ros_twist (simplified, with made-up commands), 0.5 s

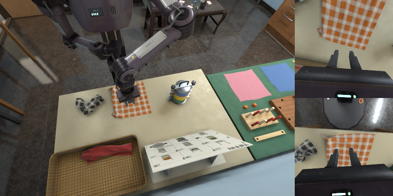R 233 9 147, 0 0 -100, -15 99 0, 30. L 452 34 149, 0 0 -100, -14 99 0, 30. Base. Camera 838 35 844, -49 13 -86, 24 97 1

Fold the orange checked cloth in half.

right_twist: {linear: {x: 0.002, y: 0.020, z: 0.008}, angular: {x: 0.00, y: 0.00, z: -0.26}}
right_gripper: {position: 0.030}
left_twist: {linear: {x: 0.039, y: -0.023, z: 0.006}, angular: {x: 0.00, y: 0.01, z: -0.26}}
left_gripper: {position: 0.030}
cmd_vel: {linear: {x: 0.000, y: 0.000}, angular: {z: 0.000}}
